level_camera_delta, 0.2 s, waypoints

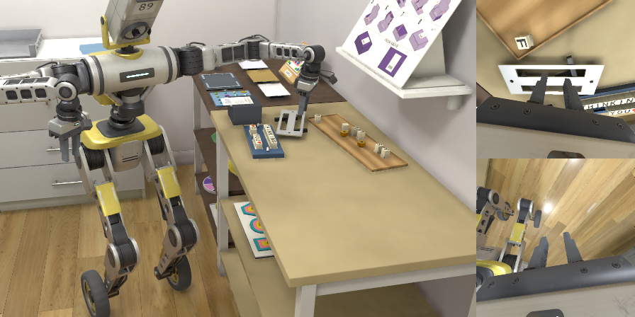R -473 689 1419, -11 99 7, -49 0 -87, 30. L 242 716 1869, -12 99 5, -39 0 -92, 30. Base. Camera 792, 0 44 90, 100 -1 0

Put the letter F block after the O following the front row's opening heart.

R500500500 L526505519498484495500 B500500500
